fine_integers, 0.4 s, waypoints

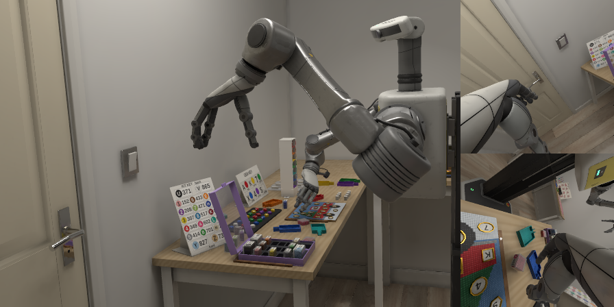R 481 -380 66, 48 29 -83, -52 85 -1, 29, tips 13 19 134, 16 82 135, 7 47 80, -11 43 71. L 394 514 455, 0 0 -100, -100 0 0, 104, tips 9 10 133, 25 -112 135, 7 -113 135, -11 -113 131. Base. Camera -41 1554 609, 38 -91 -16, -93 -37 -6
48150,-38022,6645,-6909,24602,2053,2940,1344,1906,13363,1630,8189,13527,706,4743,8002,-1067,4322,7109,39375,51396,45544,22187,-22202,-1,10370,877,993,13309,2490,-11245,13485,652,-11259,13531,-1136,-11327,13128,0,0,0

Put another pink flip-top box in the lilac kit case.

45865,-37229,4524,-9342,22120,4260,2914,1335,1863,13364,1634,8171,13524,706,4745,8013,-1067,4314,7108,39370,51364,45555,22193,-22206,-12,10370,877,993,13309,2490,-11245,13485,652,-11259,13531,-1136,-11327,13128,-15,19,0
